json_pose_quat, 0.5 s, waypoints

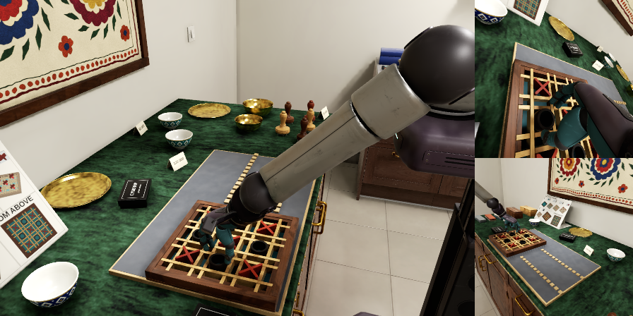R 502 274 76, 0 0 -100, 87 -49 0, 51, tips 15 14 124, 24 80 125, 6 80 125, -10 40 61, -22 41 55. Base. Camera 256 861 643, 28 -84 -46, -95 -32 -1
{"arm": {"position": [0.502, 0.274, 0.076], "rotation": [0.002, 0.862, 0.507, 0.001], "gripper": 0.051, "thumb": [0.015, 0.014, 0.124], "index": [0.024, 0.080, 0.125], "middle": [0.006, 0.080, 0.125], "ring": [-0.010, 0.040, 0.061], "little": [-0.022, 0.041, 0.055]}, "base": [0.000, 0.000, 0.000]}

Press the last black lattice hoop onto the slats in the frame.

{"arm": {"position": [0.502, 0.275, 0.076], "gripper": 0.027, "thumb": [0.015, 0.026, 0.124], "index": [0.024, 0.068, 0.125], "middle": [0.006, 0.068, 0.125], "ring": [-0.010, 0.040, 0.066], "little": [-0.021, 0.039, 0.059]}}
